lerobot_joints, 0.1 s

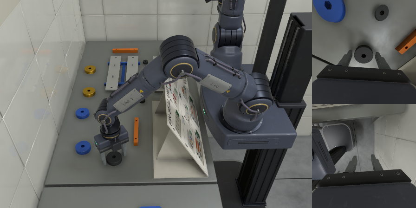R joints 89 -19 -9 129 0 50 -97, 29 -443 1043, 0 0 -100, -1 -100 0, 43. L joints 3 51 -5 86 -24 44 -49, 535 245 877, 0 0 -100, -87 -49 0, 71. Torso joints 579. Base. Camera 405 976 1759, -2 -76 -65, -100 3 0
{"right_j1.pos": 88.7, "right_j2.pos": -19.2, "right_j3.pos": -8.6, "right_j4.pos": 129.4, "right_j5.pos": -0.3, "right_j6.pos": 49.7, "right_j7.pos": -96.9, "right_grip.pos": 39, "left_j1.pos": 2.6, "left_j2.pos": 50.9, "left_j3.pos": -5.2, "left_j4.pos": 85.7, "left_j5.pos": -23.6, "left_j6.pos": 44.0, "left_j7.pos": -49.0, "left_grip.pos": 64, "t1.pos": 579.3, "forward.pos": 0.0, "left.pos": 0.0, "turn_left.pos": 0.0}

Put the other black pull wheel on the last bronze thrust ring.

{"right_j1.pos": 88.7, "right_j2.pos": -19.2, "right_j3.pos": -8.6, "right_j4.pos": 129.4, "right_j5.pos": -0.3, "right_j6.pos": 49.7, "right_j7.pos": -96.9, "right_grip.pos": 39, "left_j1.pos": 2.8, "left_j2.pos": 51.0, "left_j3.pos": -5.1, "left_j4.pos": 85.6, "left_j5.pos": -23.5, "left_j6.pos": 43.9, "left_j7.pos": -49.2, "left_grip.pos": 28, "t1.pos": 579.3, "forward.pos": 0.0, "left.pos": -0.1, "turn_left.pos": 0.0}
